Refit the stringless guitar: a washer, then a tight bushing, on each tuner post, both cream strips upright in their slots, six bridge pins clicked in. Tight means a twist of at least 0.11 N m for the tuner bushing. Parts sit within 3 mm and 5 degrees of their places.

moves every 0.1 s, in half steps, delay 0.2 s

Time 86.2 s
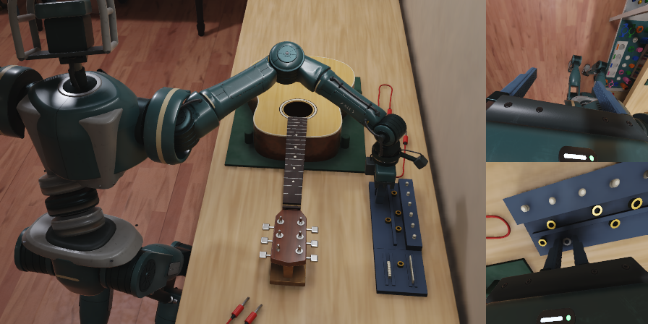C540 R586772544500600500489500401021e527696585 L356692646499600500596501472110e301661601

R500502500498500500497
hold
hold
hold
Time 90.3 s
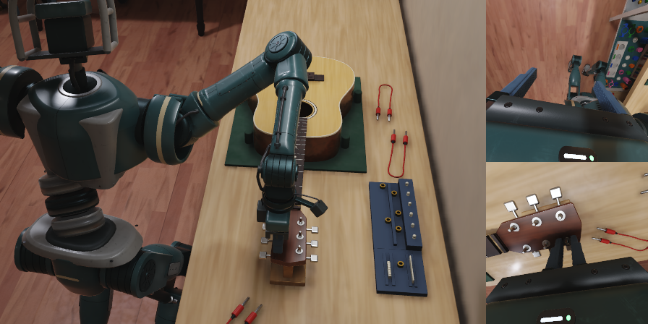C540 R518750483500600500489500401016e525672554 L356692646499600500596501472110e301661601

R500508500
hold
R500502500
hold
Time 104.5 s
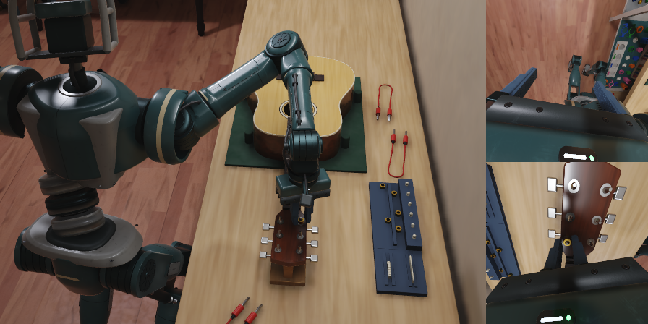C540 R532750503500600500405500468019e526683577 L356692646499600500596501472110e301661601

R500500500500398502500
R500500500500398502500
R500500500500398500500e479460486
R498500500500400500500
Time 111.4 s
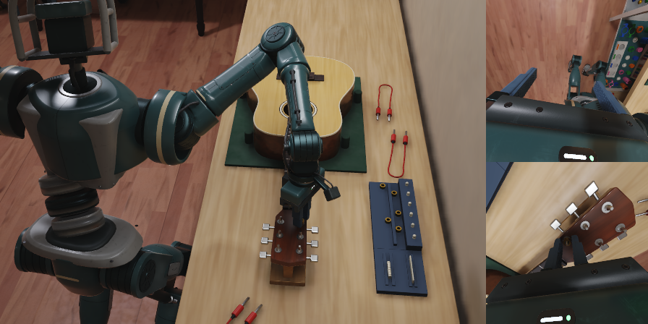C540 R532751503500600500459500409019e522675575 L356692646499600500596501472110e301661601

R498500500498390500500
R500500500498390500500
R500500500500392502500e473458475
R500500500500392502500
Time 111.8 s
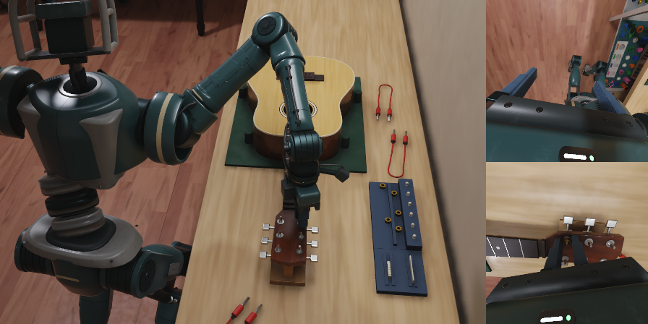C540 R532751503500600500540500409019e517666571 L356692646499600500596501472110e301661601

R500500500500398500500
R500500500500436500500
R500500500500478500500
hold
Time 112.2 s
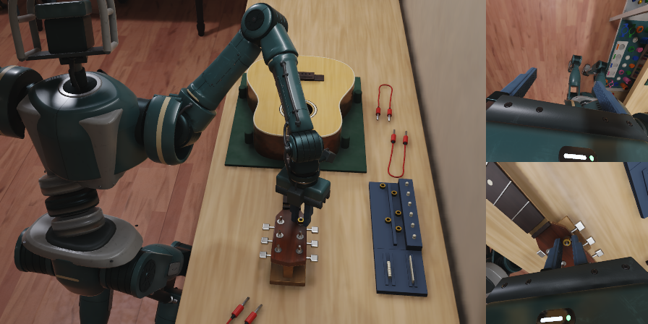C540 R532751503500600500592500462019e511659565 L356692646499600500596501472110e301661601

hold
R500500500500500500481
hold
hold
hold
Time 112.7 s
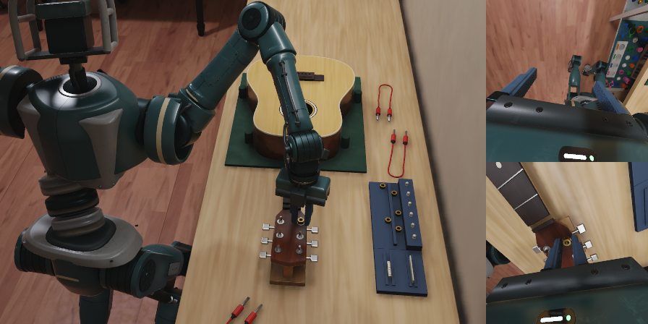C540 R532751503500600500594500466014e511659565 L356692646499600500596501472110e301661601

R500500500500508500500
R500500500500546500500
R500500500498586500500
R500500500498604500500e528538529
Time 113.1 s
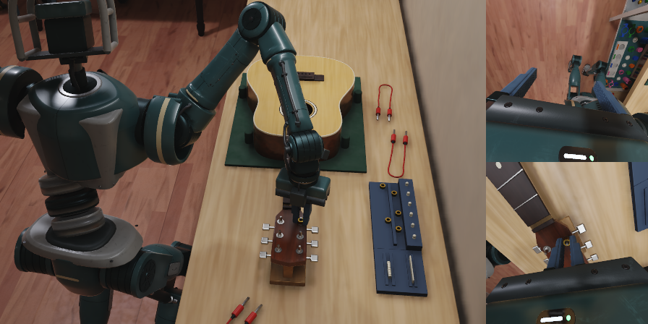C540 R532751503500600500591500459013e512660567 L356692646499600500596501472110e301661601

R500500500500608500500
R500500500500608498500
R500500500500608500500
R500500500500608500500
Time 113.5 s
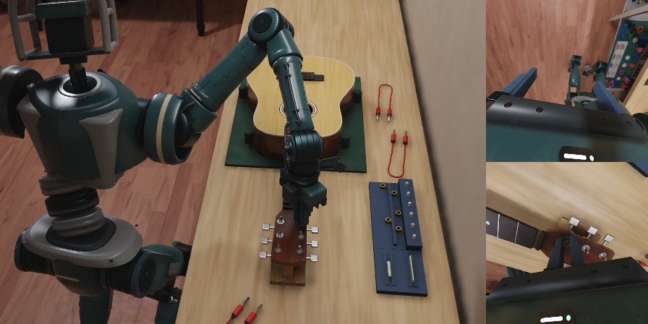C540 R532751503500600500536500407013e519669573 L356692646499600500596501472110e301661601

R500500500500606500500e519534513
R500500500500608500500
R500500500500608500500
R500500500500608500500
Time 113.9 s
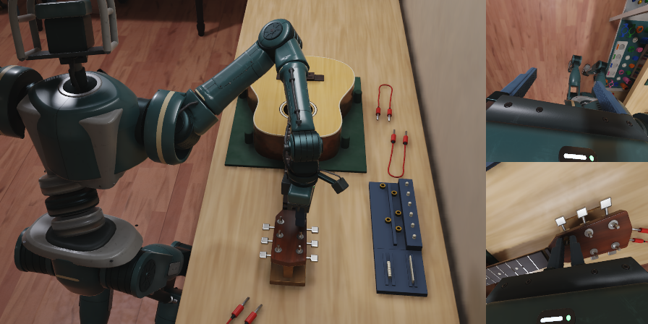C540 R532751503500600500457500410013e523678576 L356692646499600500596501472110e301661601

R500500500500608500500
R500500500500608498500
R500500500500608498500
R500500500500608500500
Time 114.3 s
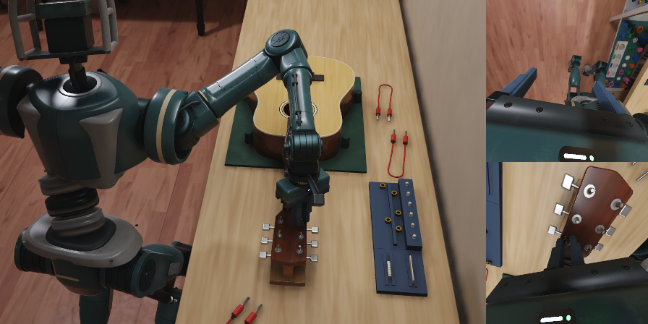C540 R532751503500600500405500470013e527686577 L356692646499600500596501472110e301661601

R500500500500608500500e507522503
R500500500500608500500
R500500500500608500500
R500500500500608500500
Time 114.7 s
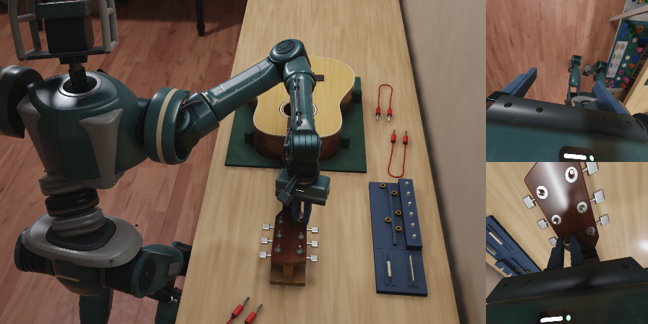C540 R532751503500600500413500549013e529691578 L356692646499600500596501472110e301661601

R500500500500608500500
R500500500500608500500
R500500500500608500500
R500500500500608498500
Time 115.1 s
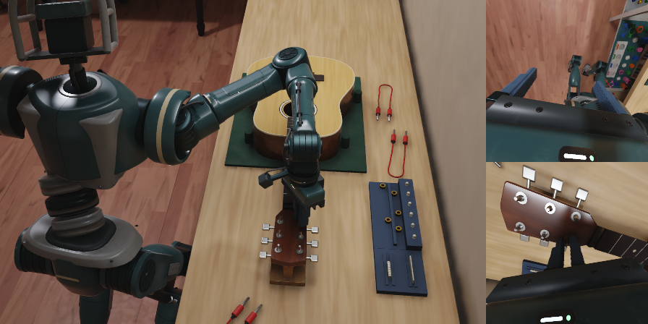C540 R532751503500600500476500597013e530697578 L356692646499600500596501472110e301661601

R500500500500608498500
R500500500500608500500
R500500500500600500500
R500500500500562500500
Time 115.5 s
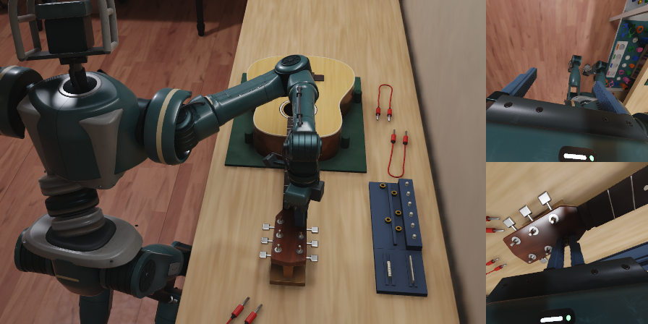C540 R532751503500600500555500584013e532702578 L356692646499600500596501472110e301661601

R500500500500522500500
hold
hold
R500500500500500500510
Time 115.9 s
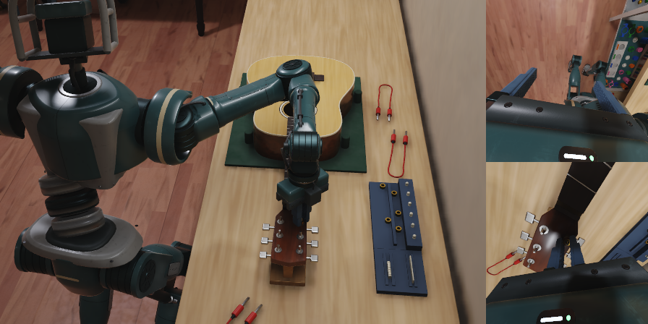C540 R532751503500600500582500557013e532704578 L356692646499600500596501472110e301661601

R500500500500500500507
hold
hold
R500500500500476500500
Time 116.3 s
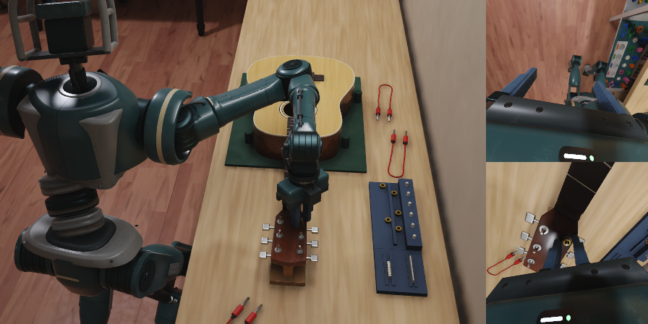C540 R532751503500600500582500557019e532704578 L356692646499600500596501472110e301661601

R500500500500430500500
R500498500500400500500
R500498500500392500500e494472501
R500500500500390500500
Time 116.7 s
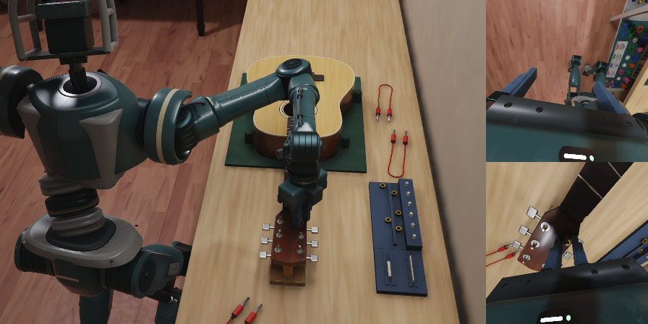C540 R532751503500600500558500581020e531701578 L356692646499600500596501472110e301661601

R500502500500390500500
R500500500500390500500
R500500500498390500500
R500500500498390500500
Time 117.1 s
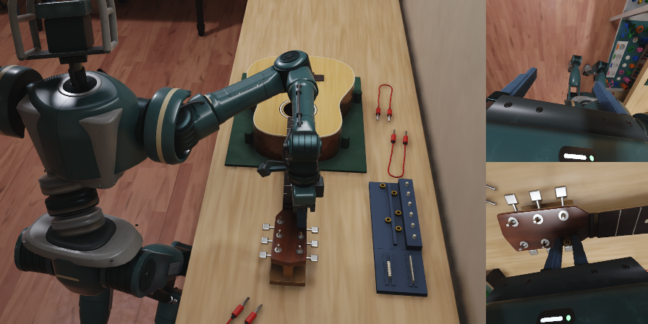C540 R532751503500600500479500598020e530696578 L356692646499600500596501472110e301661601

R500500500500390502500
R500500500500390502500
R500500500500390500500e489470498
R500500500500390500500
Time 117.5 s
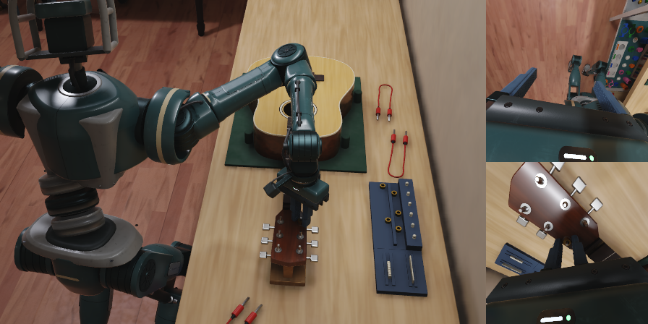C540 R532751503500600500414500550020e529691578 L356692646499600500596501472110e301661601

R500500500500390500500
R500500500500390500500
R500500500498390500500e485464495
R500500500498390500500
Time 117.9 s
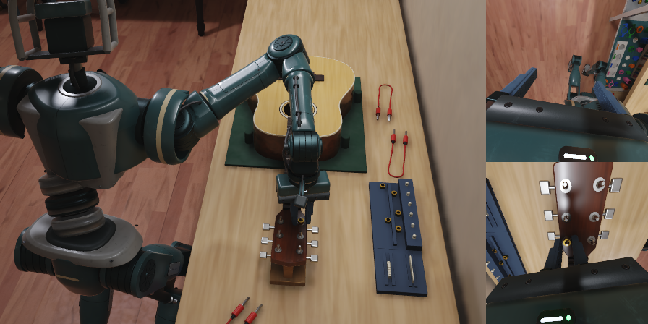C540 R532751503500600500405500470020e526684577 L356692646499600500596501472110e301661601

R498500500500390502500
R500500500500390502500
R500500500500390500500e479460488
R500500500500390500500
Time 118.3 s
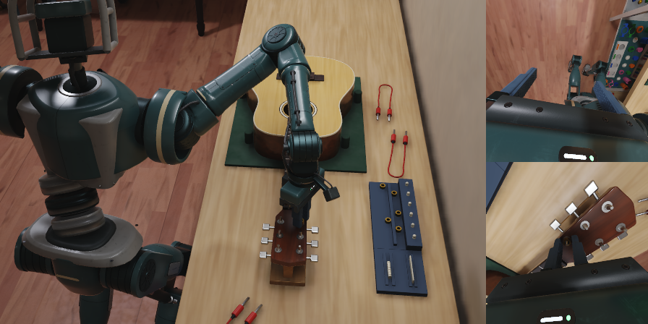C540 R532751503500600500459500409020e523676575 L356692646499600500596501472110e301661601

R500498500500390500500
R500498500498390500500
R500500500498390500500e471456477
R500502500500392500500
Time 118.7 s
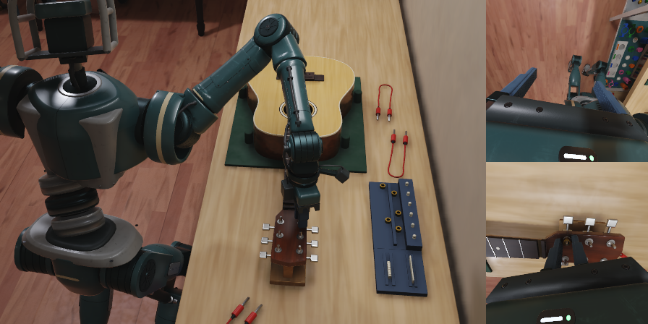C540 R532751503500600500540500408020e518668572 L356692646499600500596501472110e301661601

R500500500500392500500
R500500500500414500500
R500500500500458500500
hold
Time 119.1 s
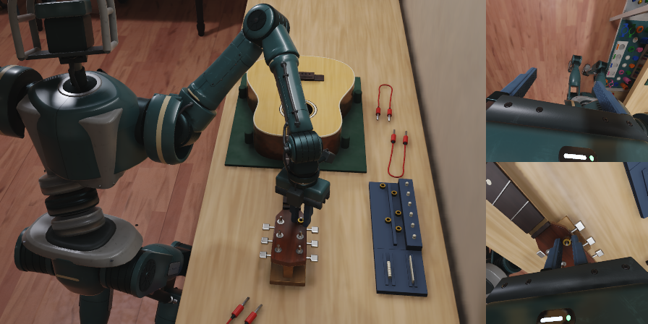C540 R532751503500600500594500465020e512659565 L356692646499600500596501472110e301661601

hold
hold
R500500500500502500481
hold
hold
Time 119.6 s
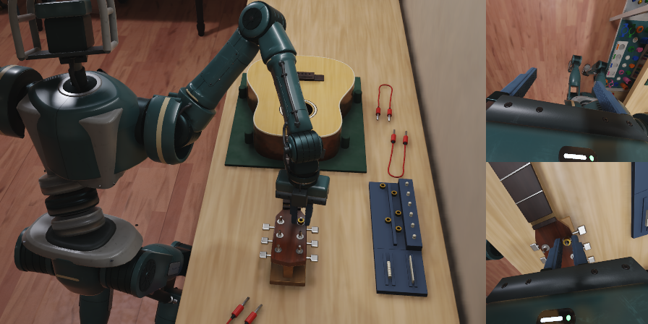C540 R532751503500600500597500475020e511659565 L356692646499600500596501472110e301661601

hold
hold
hold
R500500500500542500500
R500500500500586500500
